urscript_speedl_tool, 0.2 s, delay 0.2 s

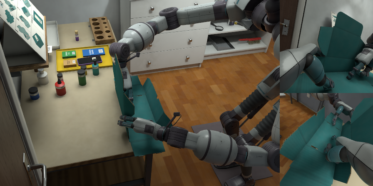R -51 1106 1265, -4 98 21, 16 21 -96, 0, tips 45 101 108, 37 180 116, 7 50 80. L -9 1064 1019, -45 54 71, 87 43 24, 92, tips 21 -2 153, 30 -114 155, 6 -114 154. Base. Camera 1913, 2 66 76, 100 -2 0

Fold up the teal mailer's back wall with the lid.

speedl(in_tool([0.000, 0.000, 0.000, 0.00, 0.00, 0.00]), a=5) # right
rq_move(255) # right
set_thumb([0.000, 0.000, 0.000]) # right
set_index([0.000, 0.000, 0.000]) # right
set_middle([0.000, 0.000, 0.000]) # right
speedl(in_tool([-0.033, 0.018, 0.021, 0.00, 0.00, 0.00]), a=5) # left
rq_move(58) # left
set_thumb([0.000, 0.000, 0.000]) # left
set_index([0.000, 0.000, 0.000]) # left
set_middle([0.000, 0.000, 0.000]) # left
set_base([0.000, 0.000, 0.00])
